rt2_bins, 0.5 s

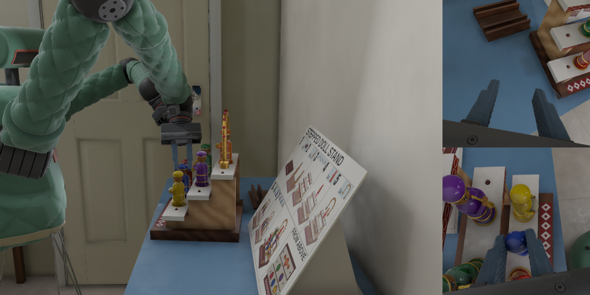R 467 -365 159, -14 -53 -83, -97 25 0, 25. L 561 -106 185, 36 -59 -73, -85 -52 0, 44. Camera 119 -1446 468, 38 90 -22, 92 -39 -1

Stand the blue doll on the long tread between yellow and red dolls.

0 128 128 126 128 128 128 153 128 128 128 128 128 128 153
